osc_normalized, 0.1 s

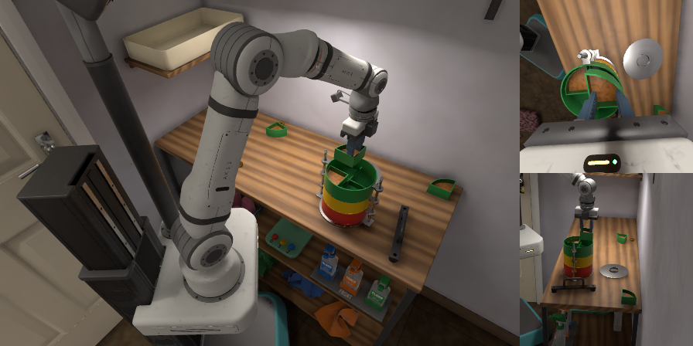R 472 296 228, 0 0 -100, 71 71 0, 35. Base. Camera 236 -379 810, -5 72 -70, 100 0 -7

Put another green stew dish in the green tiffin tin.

[-0.008, -0.001, -0.009, 0.001, -0.003, 0.005, 0.33, 0.000, 0.000, 0.000]
